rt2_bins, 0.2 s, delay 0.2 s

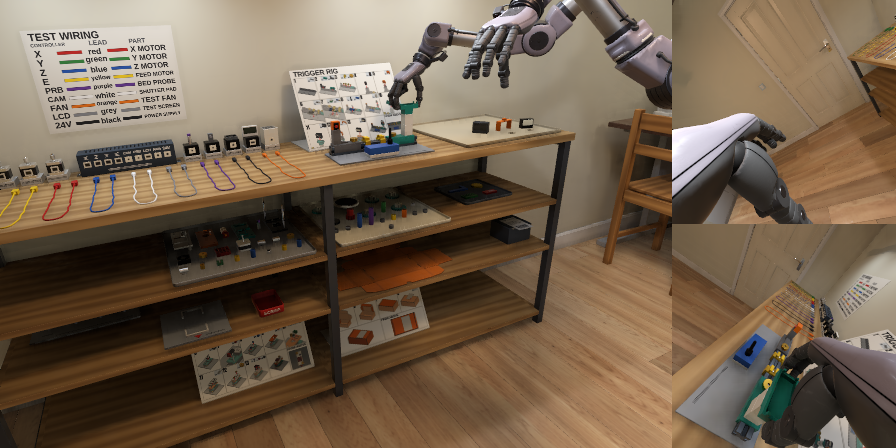R 656 -293 997, -1 3 -100, 86 51 0, 66, tips 15 7 124, 24 88 125, 5 88 125, -12 42 56, -28 40 51. L 472 334 1141, 12 23 -97, -62 -74 -25, 96, tips 15 12 123, 26 -105 124, 5 -106 125, -16 -106 122, -40 -102 103. Base. Camera 586 1286 1236, 19 -90 -39, -98 -19 -5

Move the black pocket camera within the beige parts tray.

0 128 128 139 128 128 128 45 128 130 128 128 127 128 128 126 128 128 127 130 128 128 129 128 128 128 128 128 128 0 128 128 128 128 128 128 128 128 128 128 128 128 128 128 128 128 128 128
